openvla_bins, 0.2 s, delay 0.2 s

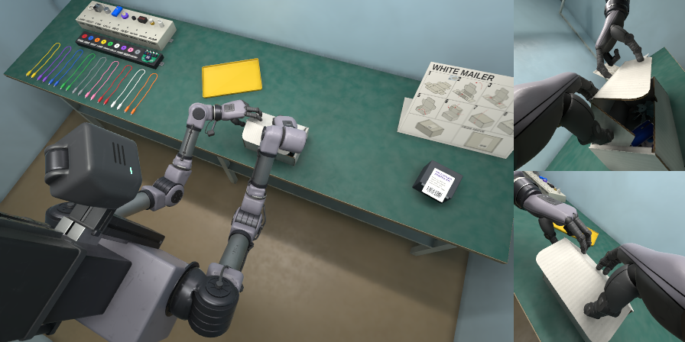R 77 -139 1060, -9 29 95, -2 -96 29, 68, tips 15 5 124, 24 88 125, 5 88 125, -11 40 66, -27 38 59. L -16 -205 1131, 67 20 72, -74 30 60, 58, tips 15 -10 124, 24 -83 125, 5 -83 126, -11 -40 66, -27 -38 59. Base. Camera 1109, -10 -38 -92

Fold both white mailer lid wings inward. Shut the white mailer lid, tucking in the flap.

128 128 128 128 128 127 181 128 128 128 128 128 128 128 128 128 128 128 128 128 128 128 128 128 128 128 128 128 150 128 128 128 128 128 128 128 128 128 128 128 128 128 128 128 128 128 128
